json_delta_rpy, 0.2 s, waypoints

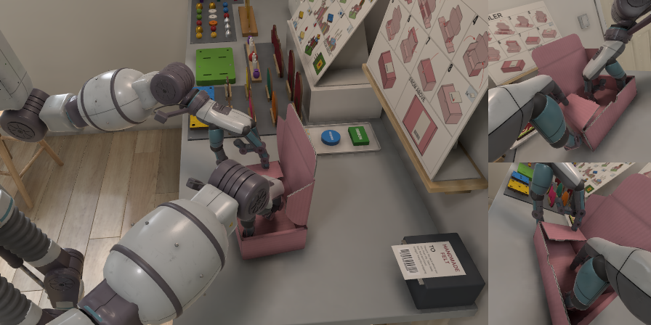R 617 -51 23, 1 0 -100, 58 81 0, 40, tips 22 16 153, 21 99 154, 9 54 93. L 592 90 73, 26 -26 -93, -90 28 -33, 50, tips 21 -11 154, 21 -107 155, 8 -54 93. Base. Camera 554 -675 775, 3 74 -67, 100 -7 -2

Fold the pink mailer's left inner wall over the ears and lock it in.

{"right": {"position": {"x": -2.3, "y": -0.2, "z": -21.2}, "rotation": {"roll": 0.8, "pitch": -0.2, "yaw": -0.2}, "grip": 0.21, "thumb": {"thumb_x": 3.2, "thumb_y": 6.9, "thumb_z": 0.2}, "index": {"index_x": 0.3, "index_y": -0.7, "index_z": 0.2}, "middle": {"middle_x": -0.2, "middle_y": 0.0, "middle_z": 0.5}}, "left": {"position": {"x": 4.0, "y": -7.5, "z": -13.0}, "rotation": {"roll": 8.7, "pitch": 8.1, "yaw": -0.4}, "thumb": {"thumb_x": -0.1, "thumb_y": 0.1, "thumb_z": 0.0}, "index": {"index_x": 1.1, "index_y": 1.2, "index_z": 0.3}, "middle": {"middle_x": 0.0, "middle_y": 0.0, "middle_z": -0.1}}, "base": {"forward": -0.1, "left": -0.2, "turn_left": 0.0}}
